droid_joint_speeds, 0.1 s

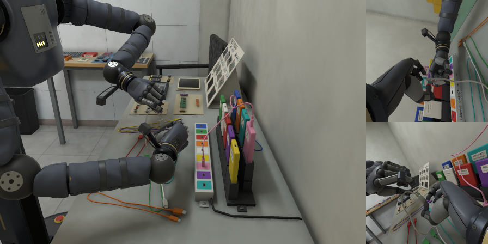R joints 16 18 -27 78 116 -62 -31, 451 8 860, -45 85 -26, 78 52 34, 4, tips 18 33 106, 18 58 108, 6 46 62, -10 43 56, -22 42 51. L joints 74 35 -120 130 -28 -65 60, 445 8 912, 77 -5 -64, -27 88 -39, 18, tips 17 -24 107, 17 -70 108, 7 -43 74, -10 -41 66, -22 -39 60. Torso joints 705. Base. Camera 536 -781 1265, -3 90 -44, 100 4 1

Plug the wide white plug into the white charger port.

[-0.06, 0.09, 0.00, 0.27, -0.26, 0.21, -0.19, 1.00, 0.000, 0.000, 0.000, 0.000, 0.000, 0.000, 0.000, 0.000, 0.000, 0.000, 0.000, 0.000, 0.000, 0.000, 0.000, 0.28, 0.09, 0.20, 0.14, 0.91, 0.22, 0.05, 0.82, 0.000, 0.000, 0.000, 0.000, 0.000, 0.000, 0.000, 0.000, 0.000, 0.000, 0.000, 0.000, 0.000, 0.000, 0.000, 0.000, 0.000, 0.000, 0.00]
